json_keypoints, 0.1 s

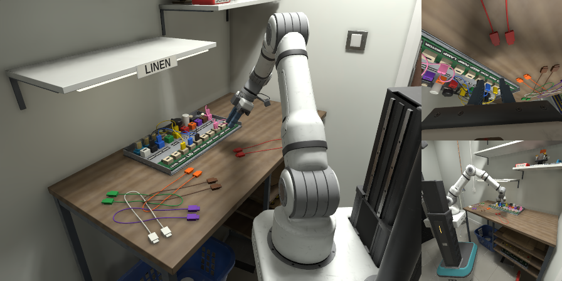R 200 -573 131, 53 4 -85, -16 99 -5, 31. Base. Camera 268 553 651, 1 -88 -47, -100 1 -4
{"arm": {"points": [136.9, -577.8, 232.8, 204.3, -597.6, 132.3, 196.1, -547.8, 129.7]}, "base": [0.0, 0.0, 0.000]}

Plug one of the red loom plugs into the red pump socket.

{"arm": {"points": [110.5, -583.9, 197.4, 182.9, -585.4, 98.4, 164.2, -538.5, 96.9]}, "base": [-0.1, 0.0, 0.000]}
